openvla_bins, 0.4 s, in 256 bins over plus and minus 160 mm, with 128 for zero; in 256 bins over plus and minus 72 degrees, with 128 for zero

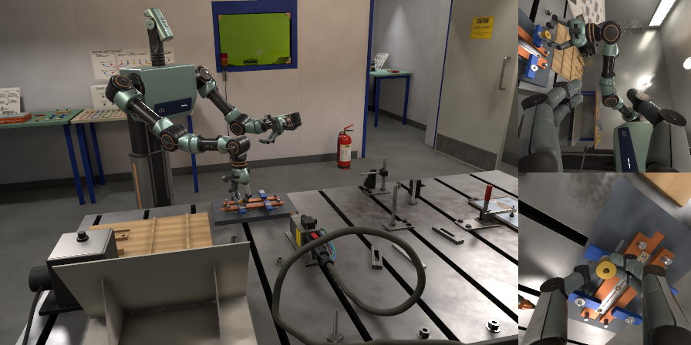R -72 117 1540, 3 94 34, -69 -23 69, 19, tips 0 -18 145, 12 15 146, -12 21 146. L 15 -184 1717, -66 32 -68, -11 -94 -32, 64, tips 0 41 146, 12 -40 147, -12 -40 147. Base. Camera 707, -4 -94 -34

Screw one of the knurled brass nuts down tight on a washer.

128 130 129 128 128 128 8 128 128 127 128 129 128 128 127 127 128 128 128 128 128 128 129 128 128 128 128 128 128 128 128 128 128 128 128
